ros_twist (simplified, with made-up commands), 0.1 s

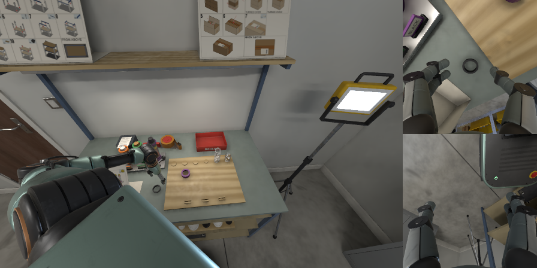R 73 -278 625, 14 -4 -99, 5 100 -4, 126, tips 0 -75 146, 12 74 147, -12 74 147. L 298 492 945, -1 2 -100, -4 -100 -2, 74, tips 0 46 145, 12 -45 146, -12 -45 147. Base. Head 35 43. Camera 118 49 1682, 60 42 -69, 57 -82 0

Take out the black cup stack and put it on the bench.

right_twist: {linear: {x: 0.000, y: 0.000, z: 0.000}, angular: {x: 0.00, y: 0.00, z: 0.00}}
right_gripper: {position: 0.126}
right_thumb: {thumb_x: 0.000, thumb_y: 0.000, thumb_z: 0.000}
right_index: {index_x: 0.000, index_y: 0.000, index_z: 0.000}
right_middle: {middle_x: 0.000, middle_y: 0.000, middle_z: 0.000}
left_twist: {linear: {x: 0.141, y: 0.045, z: 0.201}, angular: {x: 0.04, y: 0.02, z: 0.00}}
left_gripper: {position: 0.075}
left_thumb: {thumb_x: 0.000, thumb_y: 0.000, thumb_z: 0.000}
left_index: {index_x: 0.000, index_y: 0.000, index_z: 0.000}
left_middle: {middle_x: 0.000, middle_y: 0.000, middle_z: 0.000}
cmd_vel: {linear: {x: 0.000, y: 0.000}, angular: {z: 0.00}}
head: {pan: 0.00, tilt: 0.00}
